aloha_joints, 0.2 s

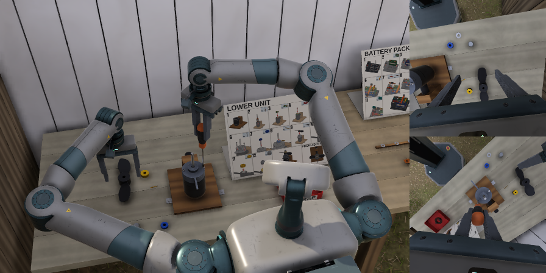R joints 116 4 -92 81 -64 94 -49, 565 87 1167, 0 0 -100, 81 59 0, 29. L joints 103 57 -94 102 -82 95 -141, 590 374 1027, 0 0 -100, 10 100 0, 98. Torso joints 684. Camera -557 356 2287, 69 -17 -70, -27 -96 -3
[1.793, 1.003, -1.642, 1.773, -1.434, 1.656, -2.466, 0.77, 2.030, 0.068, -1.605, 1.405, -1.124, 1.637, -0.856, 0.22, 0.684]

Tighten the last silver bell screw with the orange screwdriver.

[1.793, 1.002, -1.642, 1.771, -1.434, 1.657, -2.467, 0.77, 2.094, 0.064, -1.705, 1.417, -1.047, 1.561, -0.249, 0.00, 0.684]
